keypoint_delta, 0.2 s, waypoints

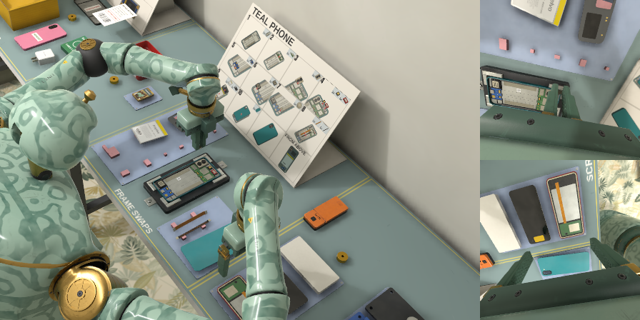R 118 1044 683, -1 100 0, -79 0 -61, 110. L 4 1087 1045, 1 100 0, 79 -1 61, 9. Base. Camera 1145, 7 74 67, 99 -10 0

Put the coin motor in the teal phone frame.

L480501449496500495503500501 B500500500
